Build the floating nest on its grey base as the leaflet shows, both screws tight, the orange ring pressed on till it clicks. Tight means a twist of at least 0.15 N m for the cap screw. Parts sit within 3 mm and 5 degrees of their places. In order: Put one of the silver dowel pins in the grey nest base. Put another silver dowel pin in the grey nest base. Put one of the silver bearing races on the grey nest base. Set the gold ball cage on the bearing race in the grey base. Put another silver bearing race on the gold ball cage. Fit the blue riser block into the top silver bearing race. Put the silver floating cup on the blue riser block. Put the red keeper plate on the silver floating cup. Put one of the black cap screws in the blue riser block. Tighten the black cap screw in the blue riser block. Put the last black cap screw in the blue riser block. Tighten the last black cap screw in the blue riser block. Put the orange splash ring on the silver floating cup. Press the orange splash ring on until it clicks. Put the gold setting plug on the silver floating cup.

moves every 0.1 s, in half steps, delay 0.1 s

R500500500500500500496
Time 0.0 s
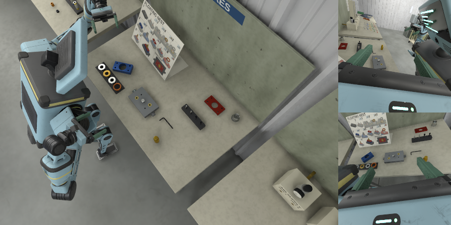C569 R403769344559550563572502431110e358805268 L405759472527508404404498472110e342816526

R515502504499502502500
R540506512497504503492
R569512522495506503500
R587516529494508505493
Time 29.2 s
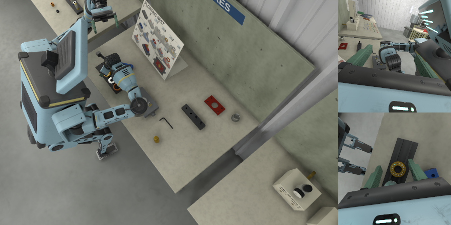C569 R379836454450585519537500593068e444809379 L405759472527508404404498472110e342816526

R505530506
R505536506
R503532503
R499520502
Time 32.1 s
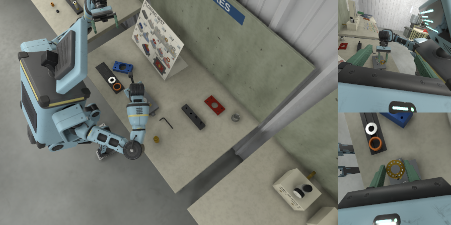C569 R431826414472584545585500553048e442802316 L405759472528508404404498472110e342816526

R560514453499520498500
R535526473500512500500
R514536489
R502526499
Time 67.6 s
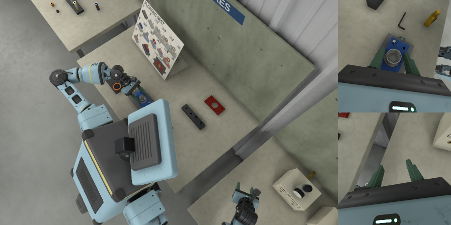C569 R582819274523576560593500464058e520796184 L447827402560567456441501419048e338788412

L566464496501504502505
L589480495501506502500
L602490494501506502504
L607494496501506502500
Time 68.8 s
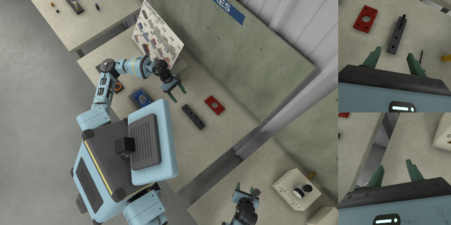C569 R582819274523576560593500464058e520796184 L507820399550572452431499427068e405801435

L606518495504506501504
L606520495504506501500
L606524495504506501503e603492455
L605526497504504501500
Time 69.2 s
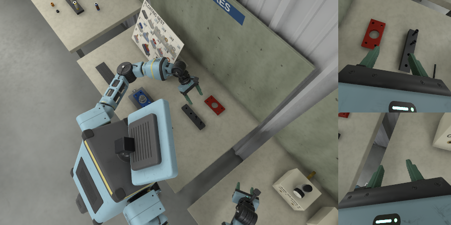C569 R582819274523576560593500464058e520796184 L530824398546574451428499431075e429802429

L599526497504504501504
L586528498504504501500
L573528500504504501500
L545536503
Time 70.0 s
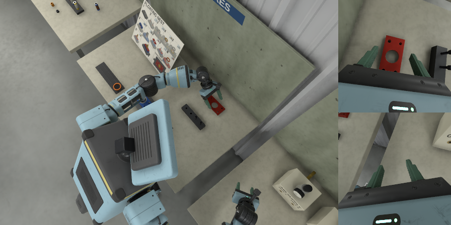C569 R582819274523576560593500464058e520796184 L556837396542577451424499435082e458802408

hold
hold
Le497486503
L500502500e499478504
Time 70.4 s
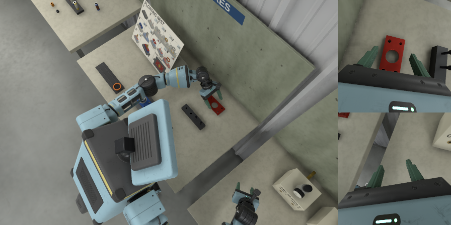C569 R582819274523576560593500464058e520796184 L556837396542577451424500435082e458802409

Le499474504
Le497476503
L498500499e499478504
Le499476502
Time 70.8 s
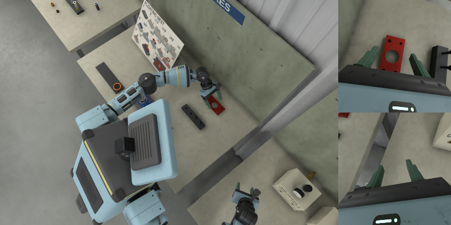C569 R582819274523576560593500464058e520796184 L557837397542577452424500435082e457797409

hold
L500500500e502484499
Le502490499
hold
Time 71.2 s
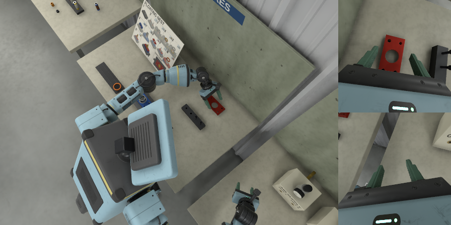C569 R582819274523576560593500464058e520796184 L556837396542577451424500435082e457793410

hold
hold
L504514501500502500500
L506530500
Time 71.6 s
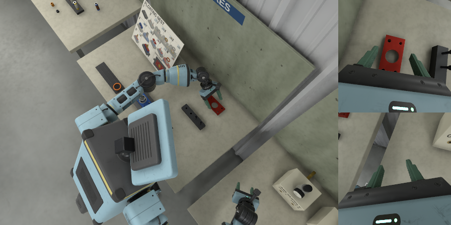C569 R582819274523576560593500464058e520796184 L556837397542577451424500435082e457792409

L505536497
L502532499
L500520500
hold
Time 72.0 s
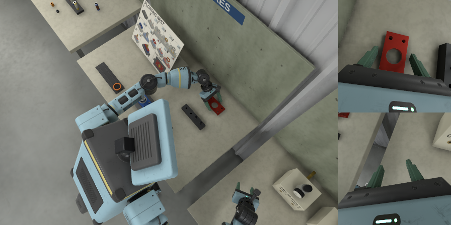C569 R582819274523576560593500464058e520796184 L557844396542577451424500435082e459796408

hold
L500500500500500500470
hold
hold
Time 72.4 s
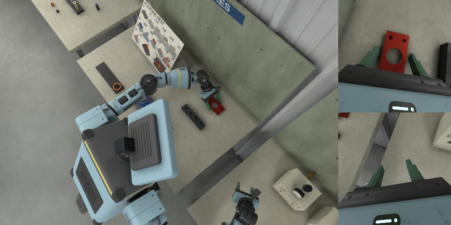C569 R582819274523576560593500464058e520796184 L557844396542577451424500435069e459797408

hold
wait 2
L498480501
L491460502
L465450505500502500500
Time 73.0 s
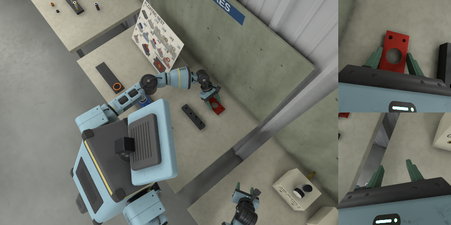C569 R582819274523576560593500464058e520796184 L557843396542577451424500435061e459796408

L435454508
L415458513
L404462514
L400464513
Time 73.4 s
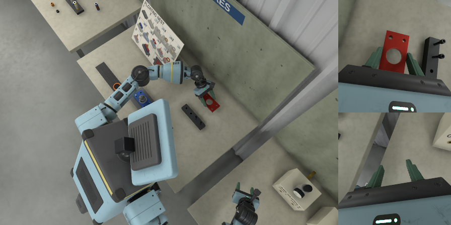C569 R582819274523576560593500464058e520796184 L545834398541577451423501436061e446789420

L399464512
Re502500501 L399468512e403476539
L398470514500502500500
L398472514
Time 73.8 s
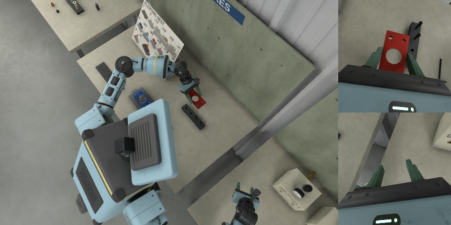C569 R582819274523576560593500464058e520796184 L524827401542577451423501436061e424784430

L398476514499502502500
L398478514
L396478514
L396478514500502500500
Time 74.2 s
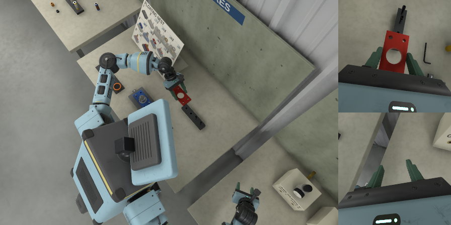C569 R582819274523576560593500464058e520796184 L502822403541577451423500436061e403783435

L398482514e402506494
L396484514500502500500
L396486514
L396488514
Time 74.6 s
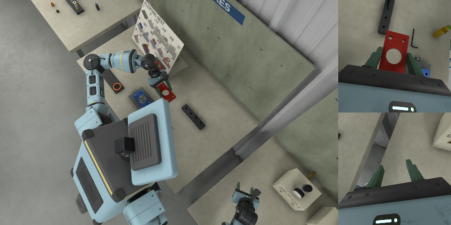C569 R582819274523576560593500464058e520796184 L480818406541577451422501437061e381786434

L396490514499502502500
L396494514
L397496516500502500500
L404500514500502500500
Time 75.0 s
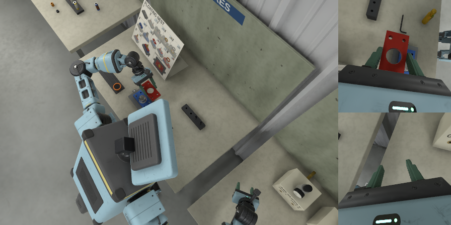C569 R582819274523576560593500464058e520796184 L457816409540577450422500437061e361792428

L418506511
L446522507
L476534503
L494526500
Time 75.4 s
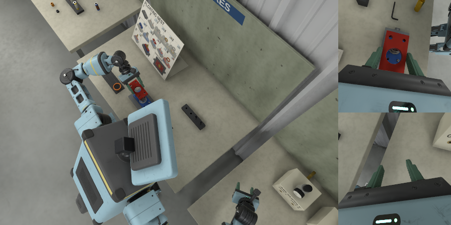C569 R581819274523576560593500464058e520796184 L440819411540577450422500438061e347798420

L500510500
hold
hold
L510500486
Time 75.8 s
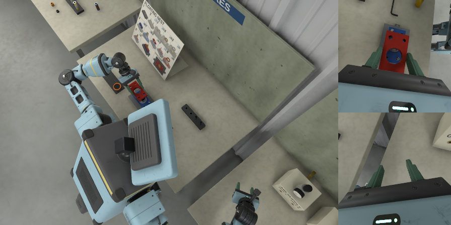C569 R582819274523576560593500464058e520796184 L440822411540577450421500438061e346799419

L520502473
L527502464
L525502464
L519506472
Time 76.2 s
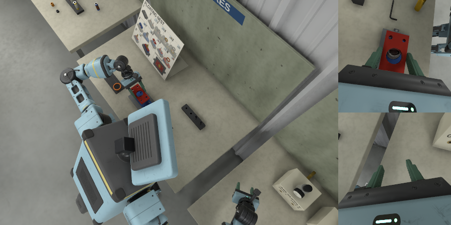C569 R582819274523576560593500464058e520796184 L444823405539577450421500438061e348798420

L511510484
L506514493
L502516499
L500520500
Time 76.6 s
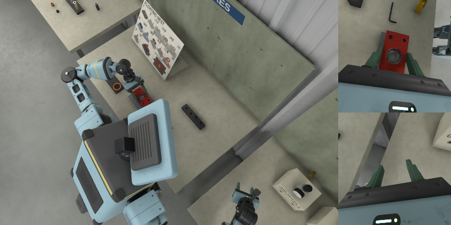C569 R582819274523576560593500464058e520796184 L447826402540577450421500438061e349797421

Re499500502 L498524499e497510497
L498526499
L500522500
L500514500
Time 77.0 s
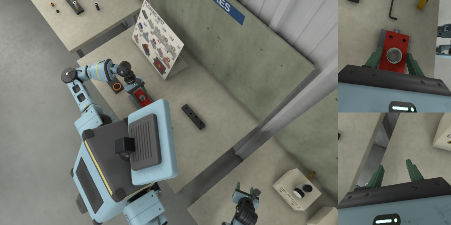C569 R582819274523576560593500464058e520796184 L446831402540577450421500438061e349798421

hold
hold
L500500500500500500510
hold
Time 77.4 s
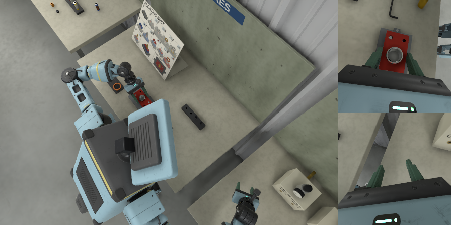C569 R582819274523576560593500464058e520796184 L447832402540577450421500438061e349798421

hold
hold
L500496500
L500482500
L499464502
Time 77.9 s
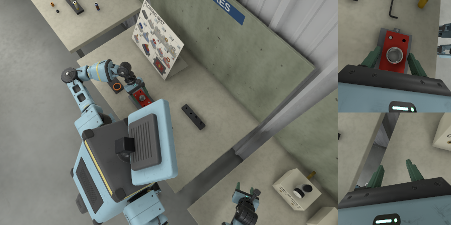C569 R582819274523576560593500464058e520796184 L447832402540577450421500438071e349798421

L496446505
L490436512
L486426521
L480420527
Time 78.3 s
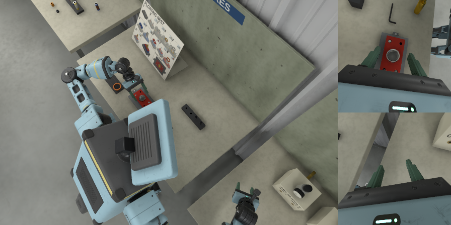C569 R582819274523576560593500464058e520796184 L445821403540577450421500438071e349797421

L477418531
L478422531
L483436524
L487452517
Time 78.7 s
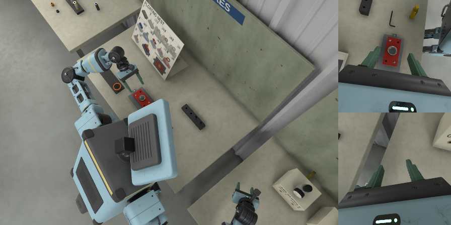C569 R582819274523576560593500464058e520796184 L441804409540576450421500438071e351795423

L493474508
L499492504
hold
hold
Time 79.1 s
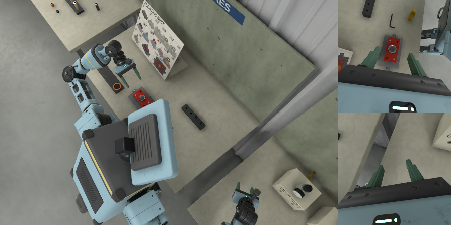C569 R582819274523576560593500464058e520796184 L439797412540576449421500438071e352794423

hold
R500492500e500496500 L500494500e498490499
R500478500e499488502 L498480499e497474497
R500466500e499478502 L498466499e495460496
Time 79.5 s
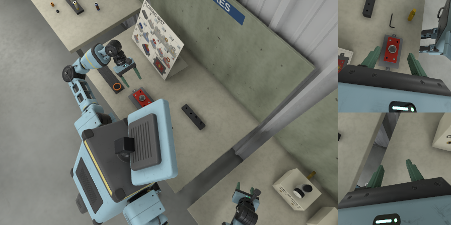C569 R582818274523576560593500464058e520796184 L439796412540576449421500438071e352793423

R500456500501500498500e499468502 L501456498e495450496
R500446500e499462502 L501448498502500499500e497444497
R500436500e503462505 L500440500e500444500
R500440500e503464505 L500440500e502448501
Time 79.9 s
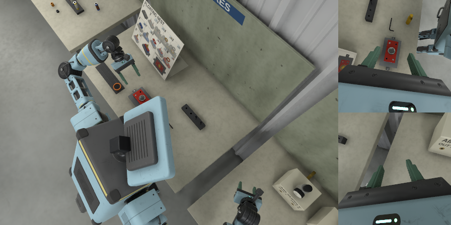C569 R581807274524576561593499464058e520789185 L439785412540577450421501438071e352783423

R500450500500500500500e499462502 L500450500e498450499
R500452500e498462501 L498452499e497450497
R498452499e498460501 L498454499501500498500e495450496
R498454499e498462501 L500454500e497452497
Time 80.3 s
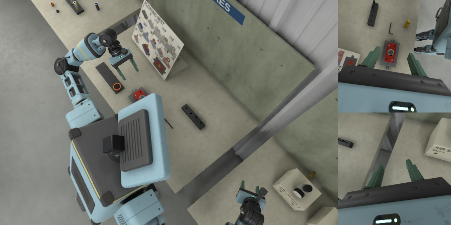C569 R581795274524576561593499464058e520781186 L438773411540577450421501438071e352772423

R500458500500500500500e497462503 L500458500e497452497
R501456498e497462503 L500456500e497452497
R501456498e494464505 L500456500e497452497
R500462500e496466507 L500460500e499456498
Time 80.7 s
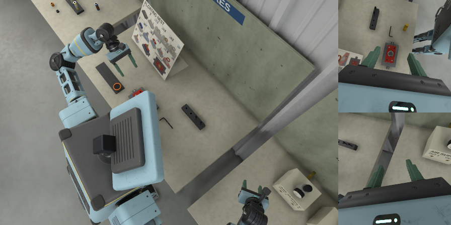C569 R581785274524575561593499464058e520772187 L438764411541576450421502438071e351761422

R499472502e496472507 L502468501499500502500e501460498
R502486501499500502500e493478508 L501482502e499466498
R502502501e496488507 L503496503499500502500e501482498
R502508501498500501500 L503506503
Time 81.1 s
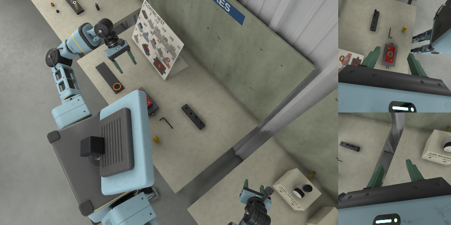C569 R582779274524576561593500464058e519766188 L438758412540577450421501438071e351753422

L502506501498500501500
hold
hold
L517506490503496503497
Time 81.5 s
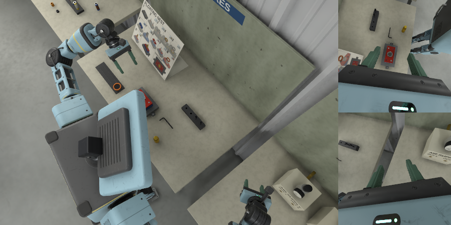C569 R582781274523577560593500464058e519766189 L439759412540576449421500438071e351752422

L540520483508490507494
L562532474510484509500
L574538467512480510496
L581544465513480512500e581528523
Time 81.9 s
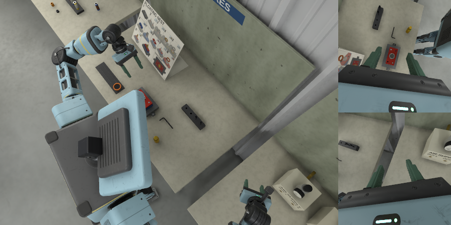C569 R582781274523577560593500464058e519766189 L449764408539581457427499432061e357754424

L583544466513480512496
L583546466513478512500
L581550465513478514497
L579550465511480514500
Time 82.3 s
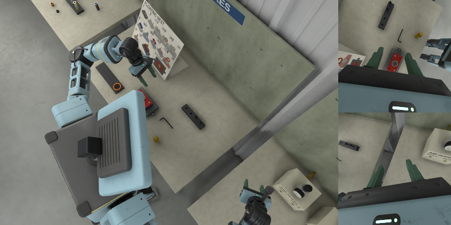C569 R582781274523577560593500464058e519766189 L467774400536589471439499421054e376759429

L577552466510480515496
L577554466508480515500
L577554466509480513496
L577554466511480514500
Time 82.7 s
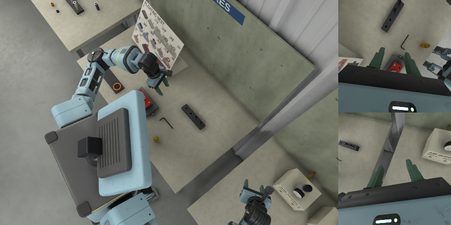C569 R582781274523577560593500464058e519766189 L484786393529594482451498413046e398764428

L575556465510480515497
L575558465508480517500
L575560465506480516496
L572560467506480514500
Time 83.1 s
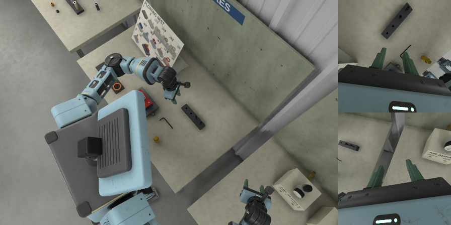C569 R582781274523577560593500464058e519766189 L500799386519598492465499406039e420767421

L570560468506480514497
L568562466504482516500
L568564466504482516497
L565564469504482516500
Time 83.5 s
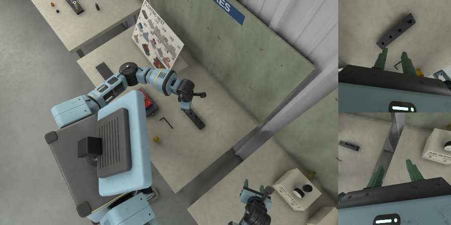C569 R582781274523577560593500464058e519766189 L516812378507600498479499402033e438770409

L555562474502484513500
L534558485502490507500
L512550495
R498498501 L502528501
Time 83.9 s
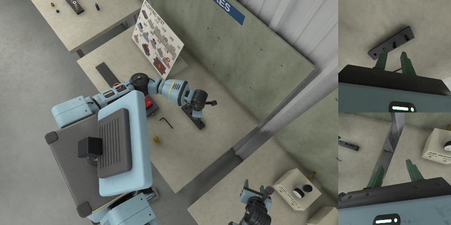C569 R582781274523577560593500464058e519766189 L525825374499600500489500401033e451772395

L499508502
L500500500
hold
L500502500
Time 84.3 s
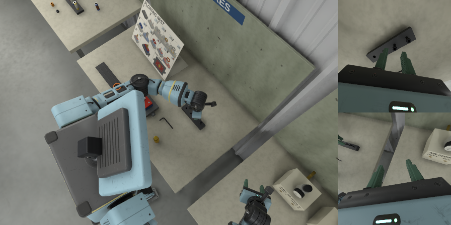C569 R582781274523576560593500464058e519766189 L525827374500600500489500401033e451774394

L502514501
L502526501
L502532501
L502530501
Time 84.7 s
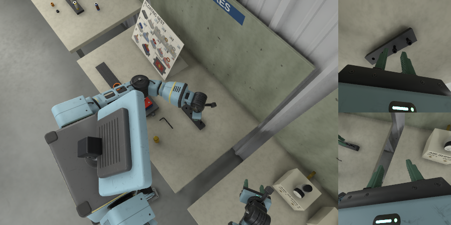C569 R582781274523577560593500464058e519766189 L526831374500600500489500401033e451776394

L500518500
hold
hold
L500500500500500500473
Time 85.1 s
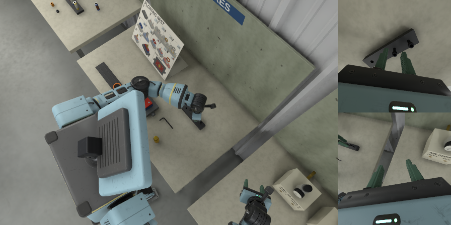C569 R582781274523576560593500464058e519766189 L526834374500600500489500401033e451777393

hold
hold
hold
hold
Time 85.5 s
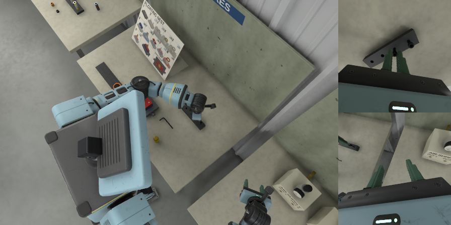C569 R582781274523576560593500464058e519766189 L526834374500600500489500401012e451777393

hold
L500478500
L499454502
L493438504500496500500
L482440503500492500500
L466452509500480500500
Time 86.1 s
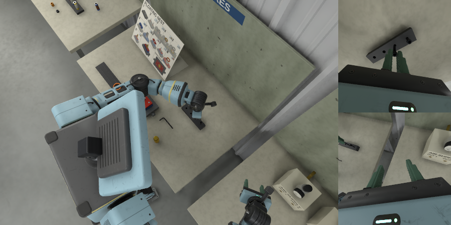C569 R582781274523576560593500464058e519766189 L525826374500600500490500401012e451774395

L450466513499470502500
L439476516499464502500
L435480515499462502500
L435480515499462502500
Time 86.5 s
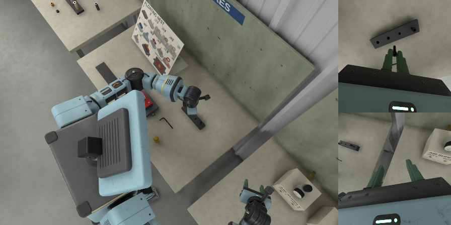C569 R582781274523576560593500464058e519766189 L515818377500600501510501400012e444772404

L437482515499464502500
L437484515499464502500
L435486515499462502500e449484539
L435486515499462502500e447478539
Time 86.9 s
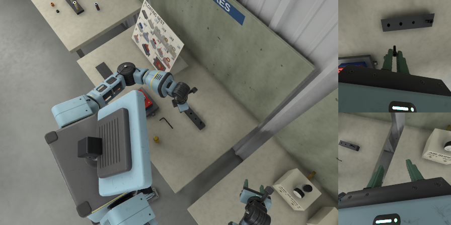C569 R582781274523576560593500464058e519766189 L502814380500600500537500407012e433773412

L437486515499464502500
L438490513499464502500
L437490515500462500500
L435490515500462500500
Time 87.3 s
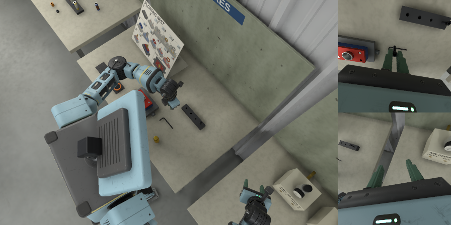C569 R582781274523576560593500464058e518766189 L488811383500600500561500421012e421771419

L435492515499462502500
L437492515499464502500
L437494515499464502500
L435496515499464502500
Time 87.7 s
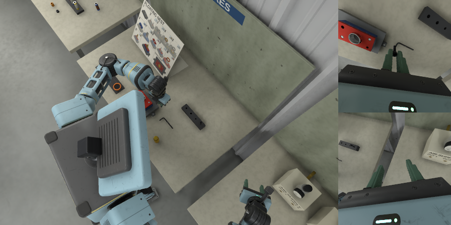C569 R582781274523576560593500464058e518766189 L474809386500600500581500441012e409770424

L435496515499462502500
L437498515500462500500
L437500515500464500500
L440504514499464502500
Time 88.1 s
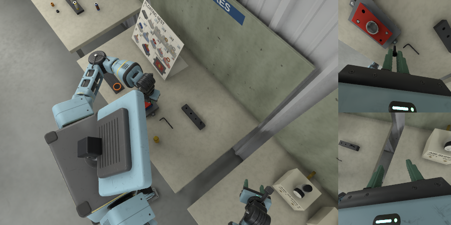C569 R582781274523576560593500464058e518766189 L460809389500600500594500467012e395769427

L444510513499466502500
L467524507500480500500
L485536502
L496526501
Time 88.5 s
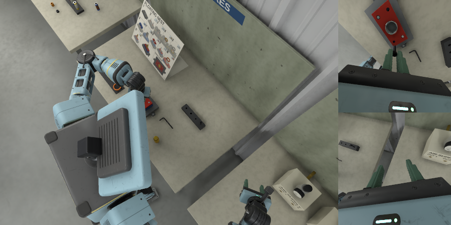C569 R581780274523576560593500464058e519766189 L449811391500600500599500489012e382768428

hold
L500500500
hold
L500502500
L504512501
